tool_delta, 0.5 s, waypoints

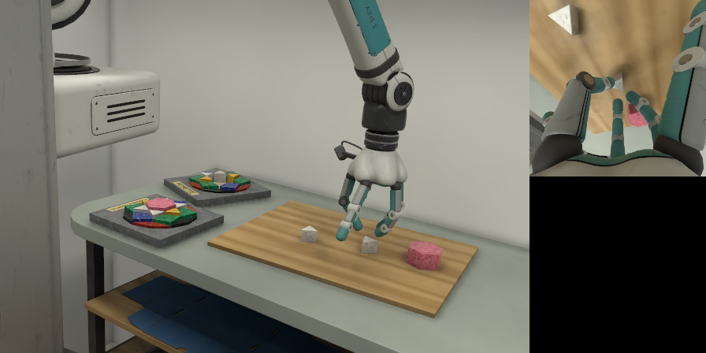R 221 354 961, 0 100 0, 95 0 -31, 27, tips 0 -22 147, 113 -37 129, 13 17 146, -13 18 146, -112 -37 130. Base. Camera 416, 2 27 96, 100 -7 0

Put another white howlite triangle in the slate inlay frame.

R500501524500500500489t500508500i501500499m497497500r503496500l500500500 B500500500
